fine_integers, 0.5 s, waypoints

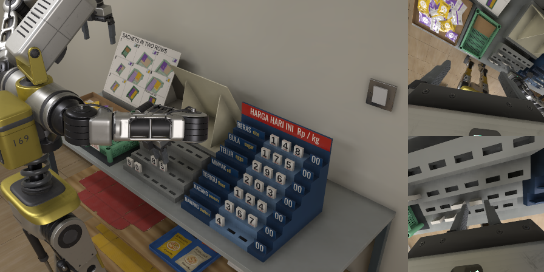R 385 -112 107, 21 0 -98, 2 -100 0, 37. L 403 220 469, 0 0 -100, 30 -95 0, 110. Base. Camera -445 -1208 1043, 59 61 -53, 71 -70 -2
38540,-11213,10736,-31222,-276,-3346,3676,40275,22048,46919,-31054,-4749,-15,11000,0,0,0

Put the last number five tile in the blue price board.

39057,-11176,7834,-31177,-129,-3248,3676,40297,22026,46899,-31054,-4750,-16,11000,1,0,0
